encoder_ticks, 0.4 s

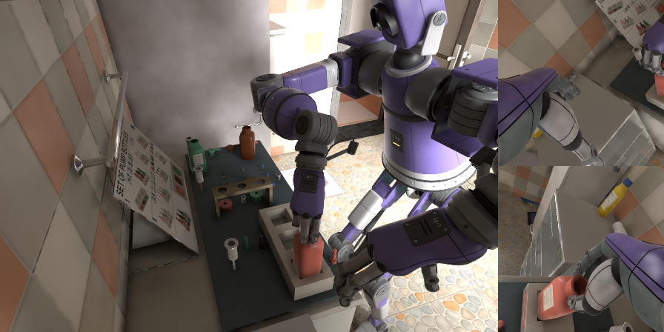R joints 109 6 -84 96 60 -67 41, 464 178 1001, 1 -1 -100, 62 78 0, 27, tips 15 24 124, 24 65 125, 6 66 125, -10 43 56. L joints 112 80 -65 95 99 -76 -12, 492 393 1123, 0 0 -100, -89 46 0, 96, tips 15 12 123, 21 -106 124, 4 -106 125, -13 -107 122. Torso joints 436. Base. Camera 744 548 1497, -30 -76 -57, -92 40 -5
3289,2120,1094,3142,2732,1280,2516,27,15,24,124,24,65,125,6,66,125,-10,43,56,3326,2962,1313,3132,3175,1180,1915,96,15,12,123,21,-106,124,4,-106,125,-13,-107,122,436,0,0,2048

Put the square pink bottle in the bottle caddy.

3277,2121,1086,3141,2717,1288,2519,12,17,44,118,22,56,122,6,55,120,-10,42,56,3326,2962,1313,3132,3175,1180,1915,96,15,12,123,21,-106,124,4,-106,125,-13,-107,122,436,0,0,2048
